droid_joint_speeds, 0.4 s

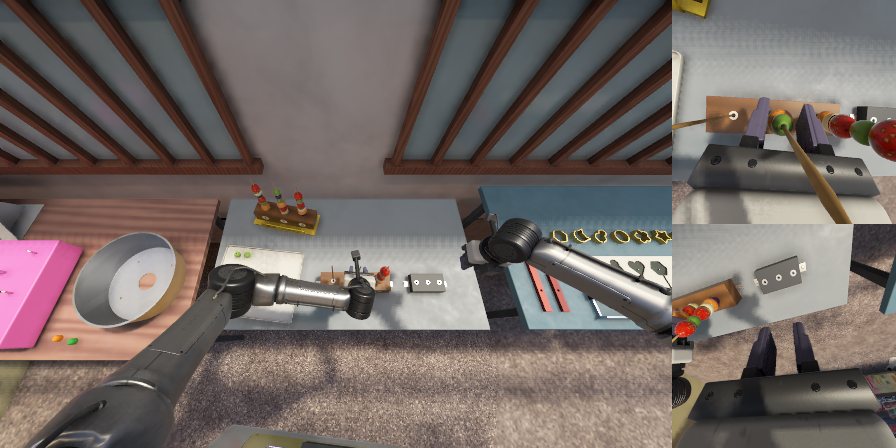R joints 69 66 -94 111 73 -72 48, 436 -355 318, 0 0 -100, 0 -100 0, 24. L joints 42 9 -98 91 2 -82 -82, 414 -50 166, 63 0 -78, 1 -100 0, 36. Torso joints 552. Base. Head 6 64. Camera 221 6 940, 43 4 -90, 10 -99 0

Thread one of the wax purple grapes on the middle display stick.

[0.00, 0.00, 0.00, 0.00, 0.00, 0.00, 0.00, 0.74, -0.05, 0.02, -0.03, 0.13, -0.05, -0.12, 0.04, 0.62, 0.000, 0.000, 0.000, 0.000, 0.00, 0.00]
